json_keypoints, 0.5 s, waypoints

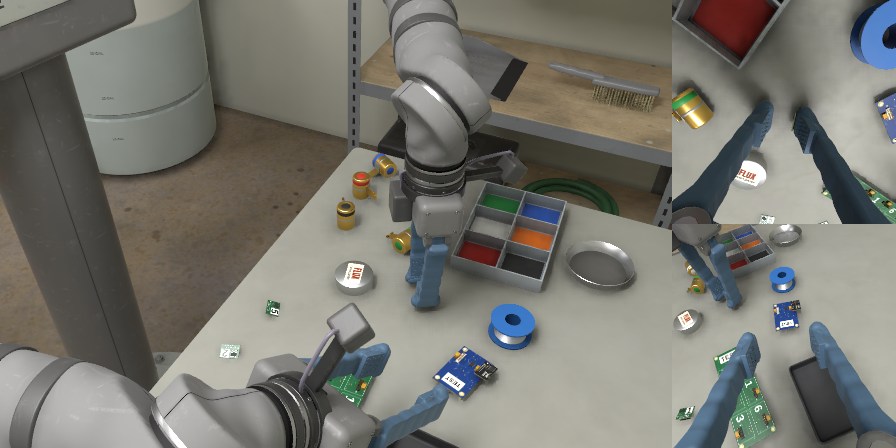R 695 -78 94, 12 84 -53, 99 -14 0, 54. L 613 109 21, 0 0 -100, 67 -75 0, 24. Camera 878 -421 613, -46 61 -65, 80 59 -1
{"right": {"points": [680.3, -178.8, 157.5, 658.7, -72.7, 94.1, 731.6, -83.4, 94.1]}, "left": {"points": [612.5, 108.7, 140.7, 627.2, 92.7, 20.7, 598.1, 125.2, 20.7]}}

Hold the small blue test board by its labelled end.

{"right": {"points": [680.5, -178.8, 157.4, 658.8, -72.7, 94.0, 731.7, -83.3, 94.0]}, "left": {"points": [637.2, 81.5, 143.5, 651.9, 65.5, 23.5, 622.7, 98.2, 23.6]}}
